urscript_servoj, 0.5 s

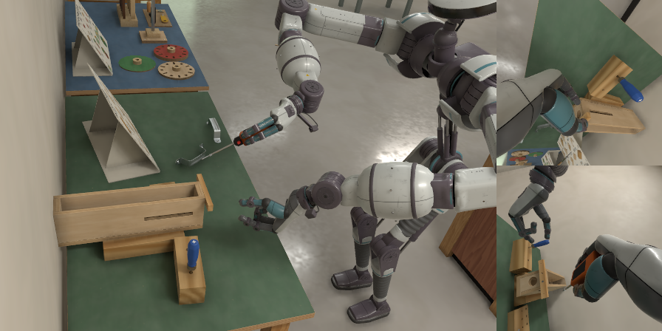R joints 117 27 -107 113 0 -58 61, 782 120 1120, 82 -3 -57, 38 78 49, 36, tips 16 30 152, 29 84 155, 6 88 154. L joints 122 63 -121 102 -102 19 21, 836 319 1006, 88 -48 -8, 11 3 99, 23, tips 21 -28 153, 22 -88 155, 9 -54 93. Torso joints 486. Base. Camera 1193 1219 1888, -29 -75 -60, -96 26 13
servoj([2.0445, 0.4718, -1.8658, 1.9757, -0.0029, -1.0084, 1.0590]) # right
rq_move(178) # right
set_thumb([0.016, 0.030, 0.152]) # right
set_index([0.029, 0.084, 0.155]) # right
set_middle([0.006, 0.088, 0.154]) # right
servoj([2.1241, 1.1056, -2.1143, 1.7751, -1.7862, 0.3365, 0.3606]) # left
rq_move(206) # left
set_thumb([0.021, -0.028, 0.153]) # left
set_index([0.022, -0.088, 0.155]) # left
set_middle([0.009, -0.054, 0.093]) # left
set_torso([0.486])
set_base([0.000, 0.000, 0.0000])

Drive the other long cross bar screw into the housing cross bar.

servoj([1.8474, 0.3574, -2.0142, 1.9840, -0.5812, -1.2330, 1.0672]) # right
rq_move(211) # right
set_thumb([0.021, 0.067, 0.140]) # right
set_index([0.030, 0.059, 0.146]) # right
set_middle([0.007, 0.073, 0.149]) # right
servoj([2.1256, 1.1064, -2.1137, 1.7765, -1.7873, 0.3377, 0.3618]) # left
set_thumb([0.022, -0.028, 0.153]) # left
set_index([0.022, -0.088, 0.154]) # left
set_base([0.000, 0.000, 0.0001])
